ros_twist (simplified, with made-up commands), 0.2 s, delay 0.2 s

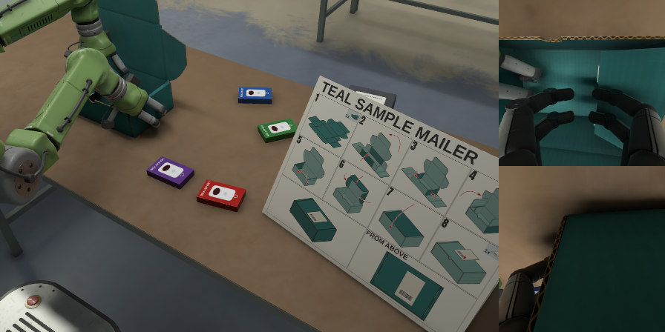R 533 -110 794, 57 -8 -82, 5 100 -6, 13, tips 18 -16 131, 18 13 127, -18 6 128, -18 -15 130. L 529 31 840, -1 -10 -99, 0 99 -10, 23, tips 19 21 132, 18 -18 130, -18 -18 131, -18 18 130. Base. Camera -156 -833 1494, 63 39 -67, 53 -85 0

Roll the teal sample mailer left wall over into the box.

right_twist: {linear: {x: 0.000, y: 0.000, z: 0.000}, angular: {x: 0.00, y: 0.00, z: 0.00}}
right_gripper: {position: 0.000}
right_thumb: {thumb_x: 0.000, thumb_y: 0.000, thumb_z: 0.000}
right_index: {index_x: 0.000, index_y: 0.000, index_z: 0.000}
right_middle: {middle_x: 0.000, middle_y: 0.000, middle_z: 0.000}
right_ring: {ring_x: 0.000, ring_y: 0.000, ring_z: 0.000}
left_twist: {linear: {x: 0.001, y: 0.063, z: 0.158}, angular: {x: -0.39, y: 0.00, z: 0.00}}
left_gripper: {position: 0.044}
left_thumb: {thumb_x: 0.000, thumb_y: 0.055, thumb_z: 0.001}
left_index: {index_x: 0.000, index_y: -0.049, index_z: 0.000}
left_middle: {middle_x: 0.000, middle_y: -0.047, middle_z: 0.000}
left_ring: {ring_x: 0.000, ring_y: 0.047, ring_z: 0.000}
cmd_vel: {linear: {x: 0.001, y: 0.001}, angular: {z: 0.00}}
